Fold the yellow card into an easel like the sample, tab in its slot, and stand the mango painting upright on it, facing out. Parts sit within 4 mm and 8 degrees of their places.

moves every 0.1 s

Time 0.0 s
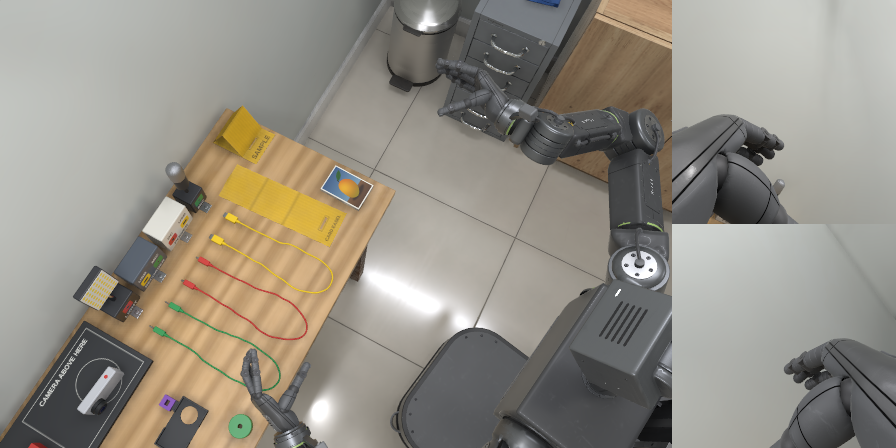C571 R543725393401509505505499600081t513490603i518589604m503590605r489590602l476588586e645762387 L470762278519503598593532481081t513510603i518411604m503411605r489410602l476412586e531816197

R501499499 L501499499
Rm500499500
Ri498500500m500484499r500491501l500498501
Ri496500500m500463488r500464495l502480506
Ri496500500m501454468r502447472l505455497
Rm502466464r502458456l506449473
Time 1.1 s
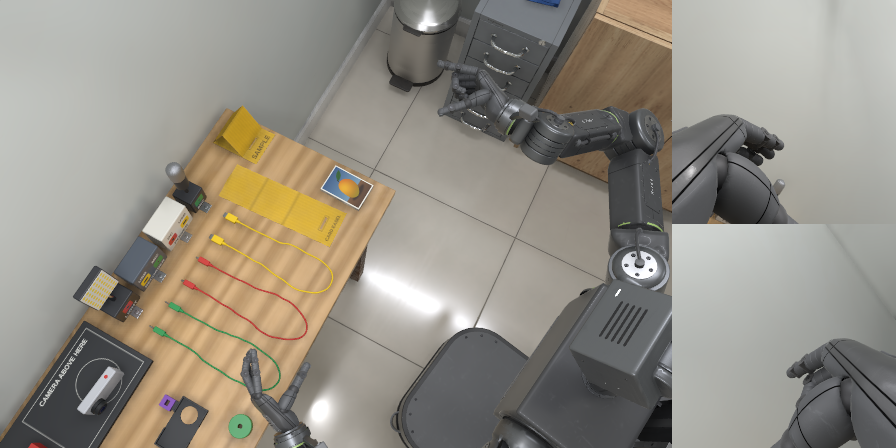C571 R543725393401509505505499600060t513489603i513588604m505536563r491534557l482532551e645762387 L470761278519503598593532481081t513510603i518411604m503410605r489410602l476412586e531816197

Rr500500498 Lt531478501i501492497m500492499r500497499
Lt548452489i503480488m500481496r499490496l498496498
Lt541431472i504474481m500470487r497477488l495492494
Lt508427461i504477481m500472483r496475483l492487489
Lt487449470i502487487m500486490r497483487l492488488
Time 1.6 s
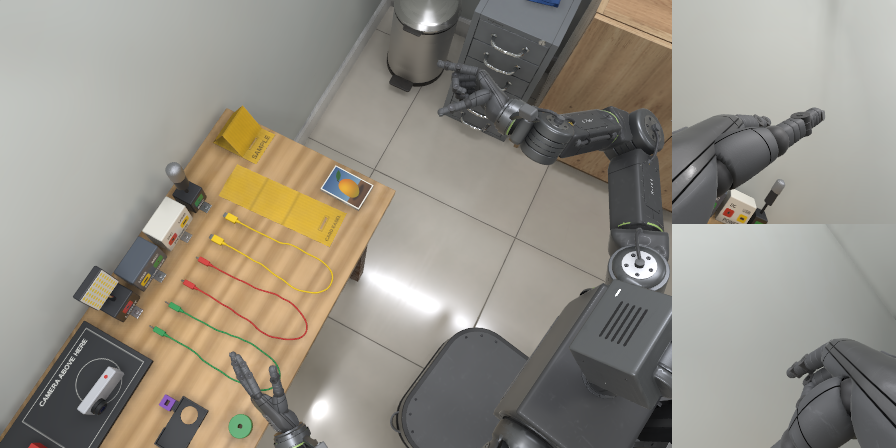C571 R543725393401509505505499600060t513489603i513588604m505536563r492533556l482532550e645762387 L470761278519503598593532481037t564430572i522384587m503377591r486385588l470403579e531816197

Li501496496m500492493l495495494
Lt490492496i500506505m500498498l498498498
Lt497503505i498541516m500523514r500509508l499501501
Lt496514513i496573497m501571513r503549517l502521511
Lt489522518i496569461m501588477r506582494l510557505
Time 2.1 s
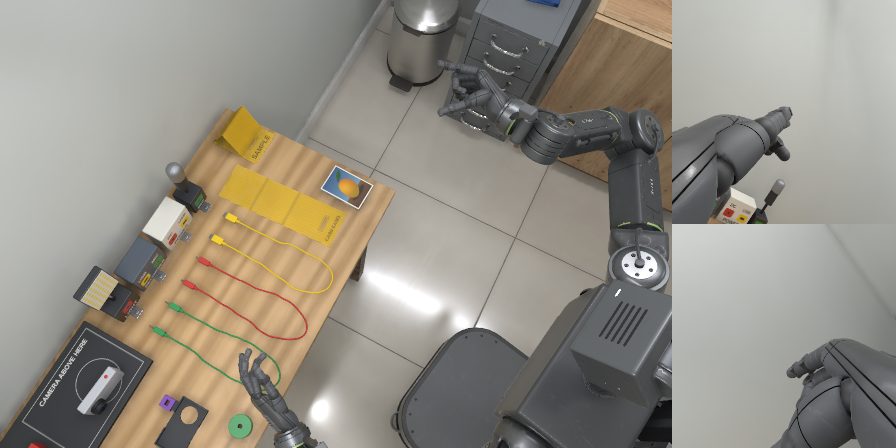C571 R543725393401509505505499600060t513489603i513588604m505536563r492533556l482532550e645762387 L470761278519503598593532481000t547424574i519446595m504425606r487414601l469415586e531816197

Lt482523514i497537455m501562453r506571458l513565476
Lt483514507m500522456r504535450l509541459
Lt490506502l506511469
Lt497504501i500500496m500499493l502499486
Lt500504501i500499496r500500497
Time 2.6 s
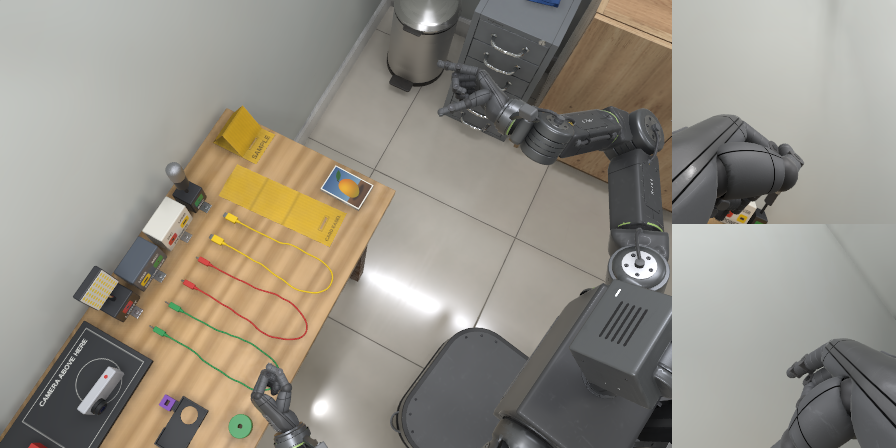C571 R543725393401509505505499600060t513489603i513588604m505536563r492533556l482532550e645762387 L470761278519503598593532481000t529443585i517466555m504466554r492469551l481469547e531816197

R501498499 L501498500t500503501
R501494499e500495500 L501494500e500495501
R501488499e500489500 L501488500e500489501
R501481500e500481500 L501481499e500481501
R501475499e499476500 L501475499e499476500
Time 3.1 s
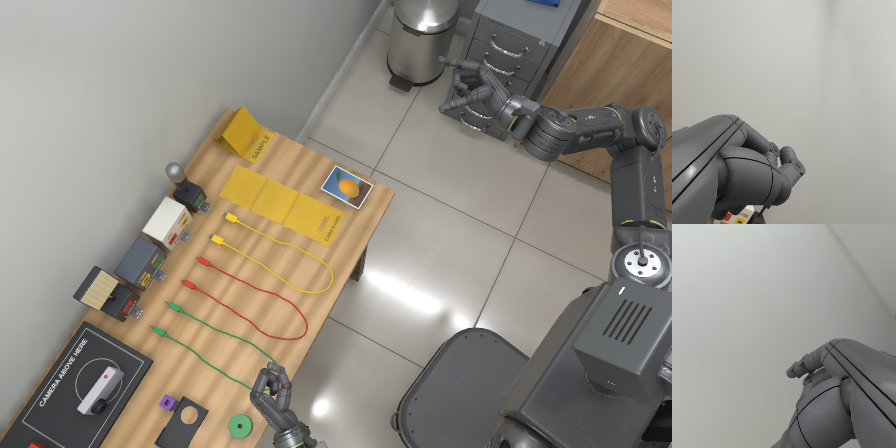C571 R543721393401509505505499600060t513489603i513588604m505536563r492533556l482532550e645759387 L470757278519503598593532481000t529445585i517465553m504466554r492469550l481469546e531813198

R501469499e497473501 L501469499e497472499
R501466499e496472501 L501466499e496470499
R501468499e497472501 L501468499e497470500
R501470499e499472500 L501470499e499471500
R501472499e500472500 L501472499e500472500
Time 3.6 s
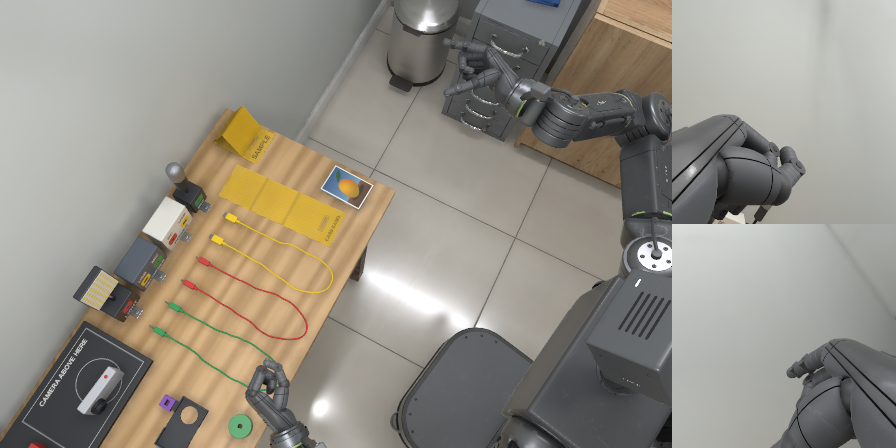C571 R543708393401509505505499600060t513489603i513588604m505536563r492533556l482532550e644748388 L470745278519503598593532481000t529445585i517465553m504466554r492469550l481469546e530801197

R501471499e500472500 L501471499e499472500
R501472499e500473500 L501472499e500473500
R501472500e500473500 L501472500e499472501
R501473500e500473500 L501473500e500473501
R501472499e500473500 L501473500e500473501
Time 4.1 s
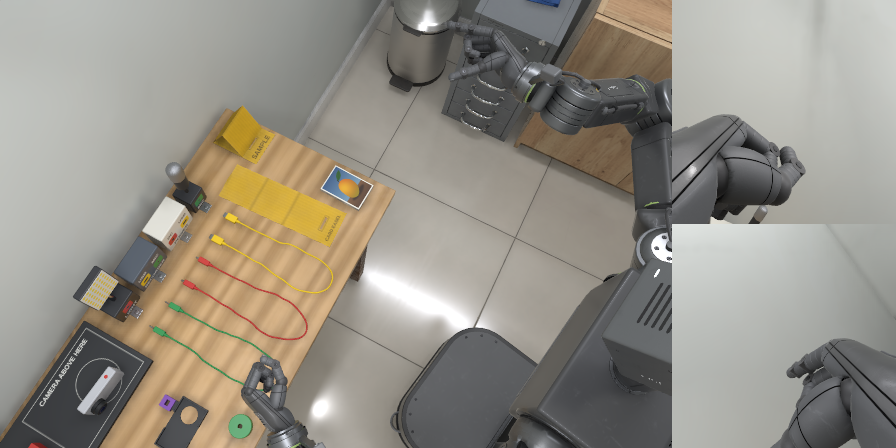C571 R543697393401509505505499600060t513489603i513588604m505536563r492533556l482532550e644737388 L470734278519503598593532481000t529445585i517465553m504466554r492469550l481469546e530790197

R501472499e499473500 L501472499e499472500
R501473499e500473500 L501473499e500473500
R501473499e500474500 L501473499e500473500
R501472499e500473500 L501472499e499473501
R501473499e500474500 L501473499e500473501
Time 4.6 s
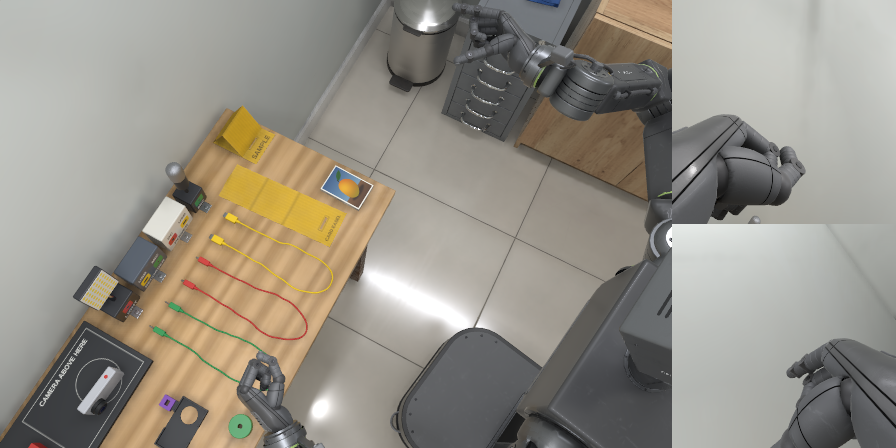C571 R543686393401509505505499600060t513489603i513588604m505536563r492533556l482532550e644726388 L470723278519503598593532481000t529445585i517465553m504466554r492469550l481469546e530779197

R501472499e499473500 L501472499e499472501
R501473499e500473500 L501473499e500472500
R501472499e500473500 L501472499e500472500
R501475499e501473500 L501475499e502473501
R501479499e503476499 L501479499e503476502
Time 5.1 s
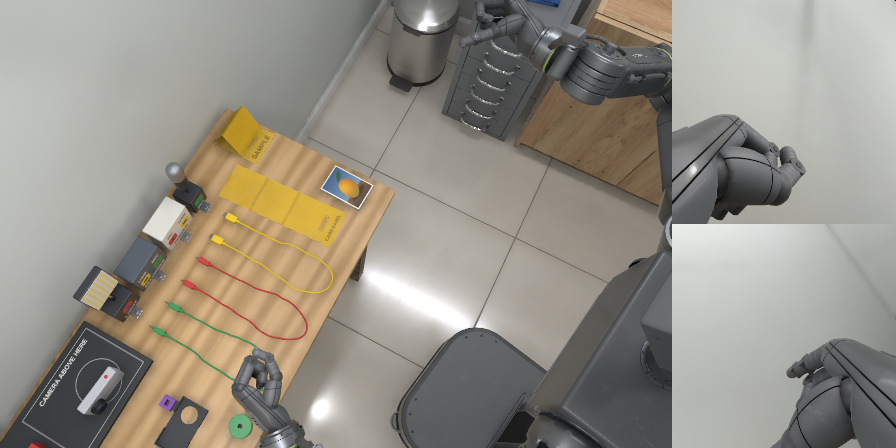C571 R543675393401509505505499600060t513489603i513588604m505536563r492533556l482532550e644715388 L470712278519503598593532481000t529445585i517465553m504466554r492469550l481469546e531768197

R501486499e503483499 L501486500e503483502
hold
hold
hold
hold
hold
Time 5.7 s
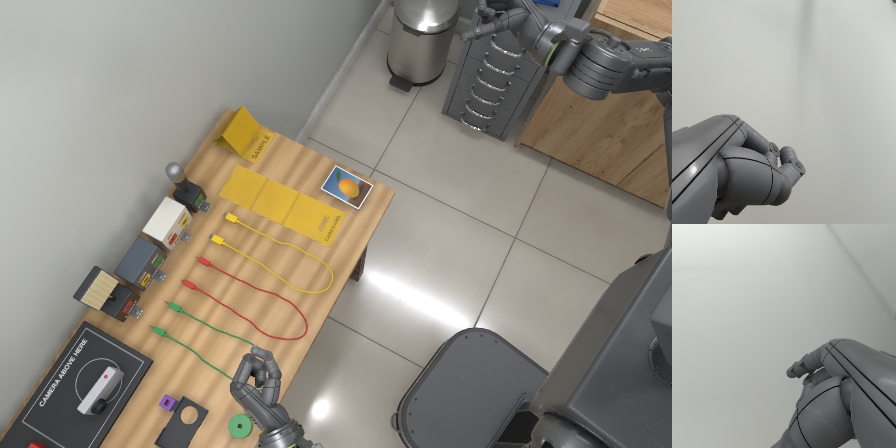C571 R543673393401509505505499600060t513489603i513588604m505536563r492533556l482532550e645710387 L470710278519503598593532481000t529445585i517465553m504466554r492469550l481469546e532764198

R501500498502499498500t500502501i499498501 L504500502499499501500
R501503497504498495500t500507501i499493501 L507502507496499503500
R499510495508497489500t500512501i500488501 L513506516493498505500
R498517493511495485500t500512501i500488500 L518511524489497507500
R497526492514494481500i500490500 L523517530486496509500
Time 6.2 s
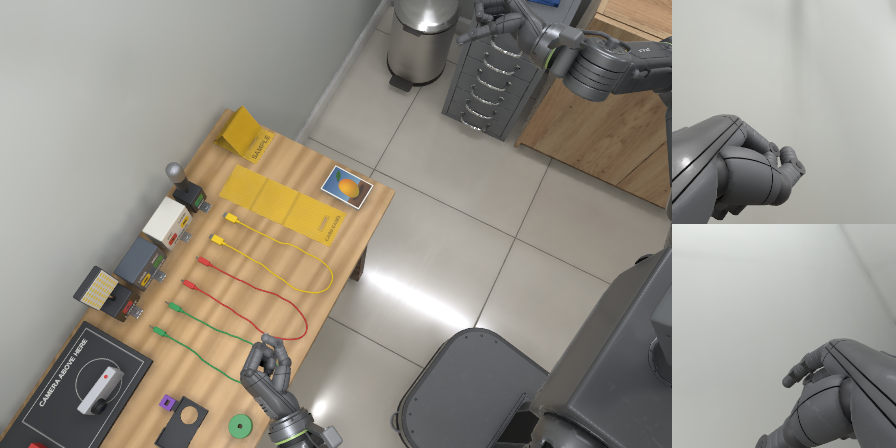C571 R542677391402521502500490600040t513502606i513574605m505536563r492533556l482532550e646710387 L474713283516512598591536481000t529445585i517465553m504466554r492469550l481469546e532764197

R496534491516492479500t500504499i500496500 L526523533484496510500
R496541490517491478500t500504498i500497500 L527528534482496511500
R496546490518490478500t500499500i500495500 L527531535482496511500
R496549490518490478500t501516499i502480497m500500498r500500498l500501498 L526534534481497512500
R495551490518490478500t500503500i500501500m501500500r500500499l500501500 L525536534481497512500
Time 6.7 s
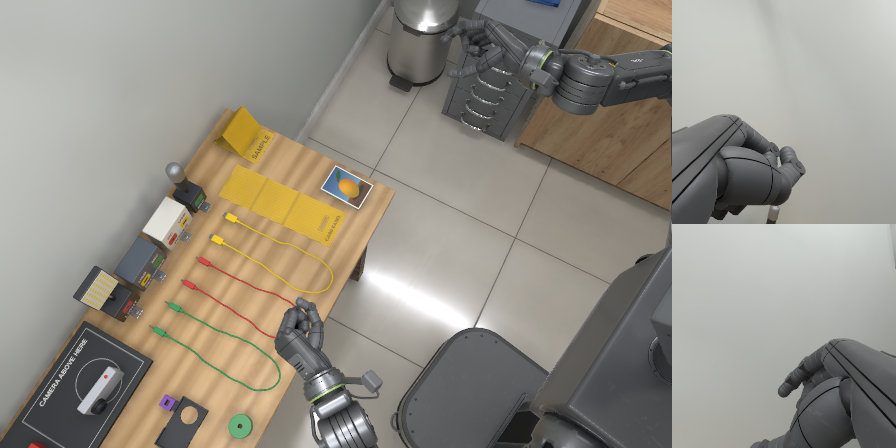C571 R540695388413549499482469593023t513512605i514559604m505536562r492533555l482533549e649711386 L484726297507537592586544476000t529445585i517465553m504466554r492469550l481469546e534767202

R495553490518489479500t500512498i500494499m500500499l500500499 L524538533481498511500
R495555490518488479500t499495500i499510501m500500501r500500501l500500501e503505498 L524539533481498511500
R495557490518487480500e502506498 L524540532481499511500
R496558490518487480500l500500501e501506499 L524541532481500511500
R496559490518487480500 L524543532481501510500
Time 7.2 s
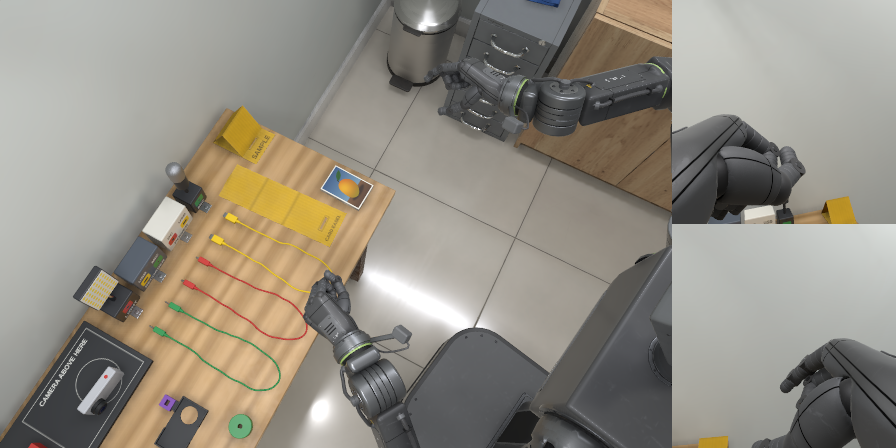C571 R539719384430572502457456579031t512509605i513569606m505536563r492533556l482533550e651713386 L493743311497561580580549465000t529445585i517465553m504466554r492469550l481469546e538772211

R495561490518486481500 L523544532481501510500
R495562490518485481500 L523545531481502510500
R495562490518485482500 L523545531480502510500
R495563490518485482500 L522546530480503509500
R495563489518484483500 L522547530480503509500
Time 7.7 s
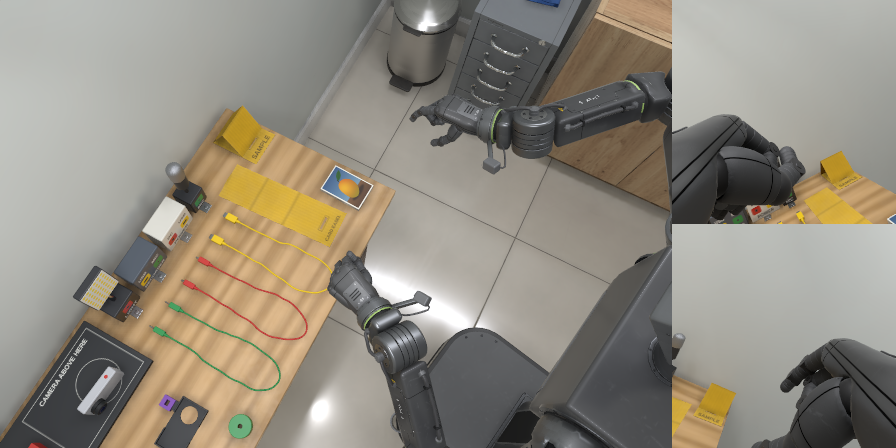C571 R537745381450586510431453555032t512509605i513569606m505536563r492533556l482533550e649719385 L502762323489579561572548450000t529445585i517465553m504466554r492469550l481469546e543776221

R495564490518483483500 L521548529481504509500
R496565490518483484500e486516498 L521549528481504509500
R496566490518482484500 L520549527481505508500e494499520
R496566490517482485500 L519550525481505508500e490497520
R497563491516483486500 L516549522482505507500e487497518
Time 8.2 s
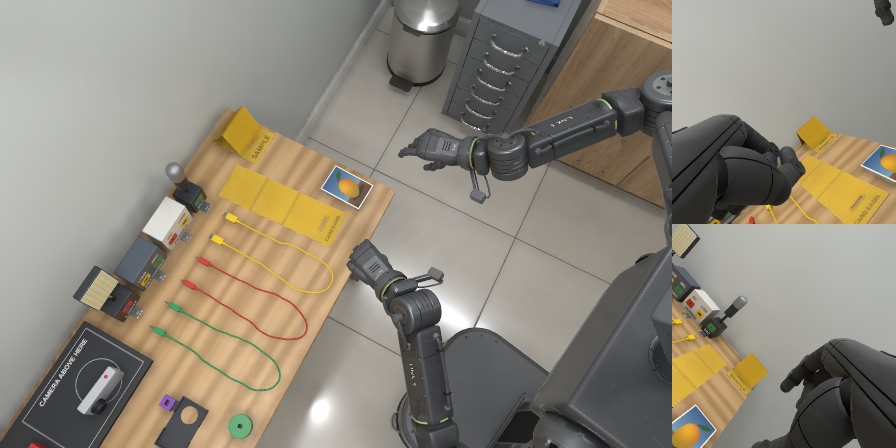C571 R535772378466592522411461525032t512509605i513569606m505536563r492533556l482533550e643726384 L510783334482591538563541434000t529445585i517465553m504466554r492469550l481469546e544777230

R497559492515485488500 L513546518485504505500e485496516
R499548494511488491500 L509537512489503504500e488496512
R499535495507492494500 L506526507493503502500
R500520497504495497500 L503515502496502501500
L502507500
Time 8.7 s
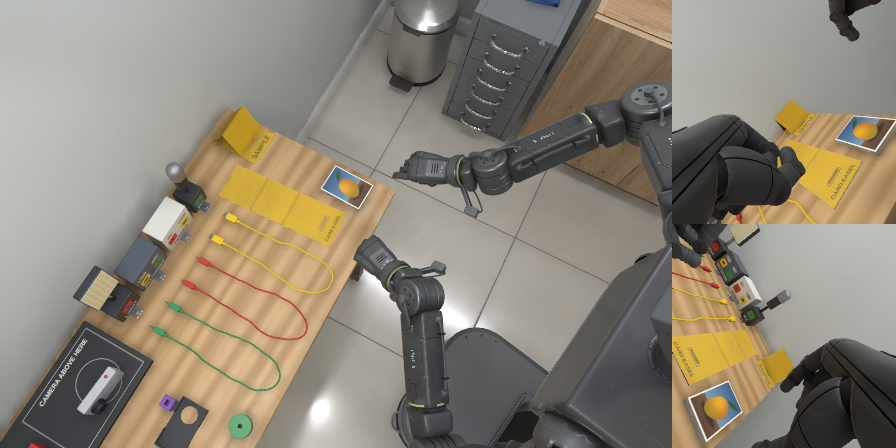C571 R535789377472592529405469508032t512509605i513569606m505536563r492533556l482533550e638732383 L513796338479594527558534426000t529445585i517465553m504466554r492469550l481469546e541776234

hold
hold
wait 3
R500498498 L500499498
L500498498
hold
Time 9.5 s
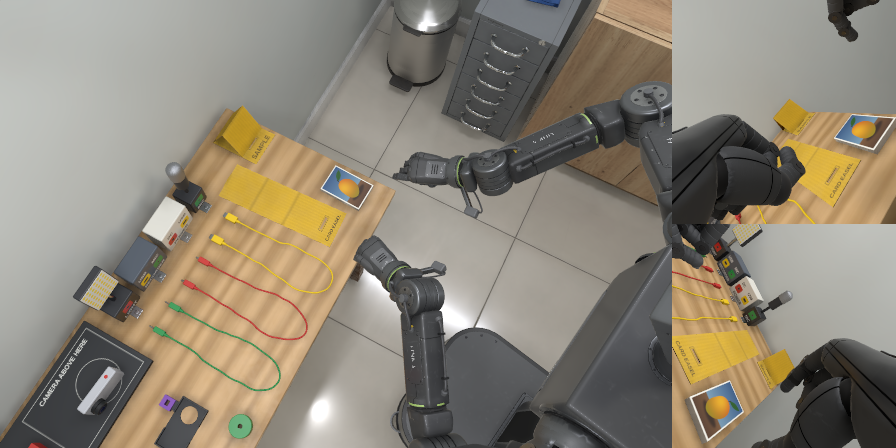C571 R535789377472591529405469507032t512509605i513569606m505536563r492533556l482533550e638732383 L513796338479594526558534426000t529445585i517465553m504466554r492469550l481469546e541776235

L500499498
hold
R501499498
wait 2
Re503511495
R500499499e508523488
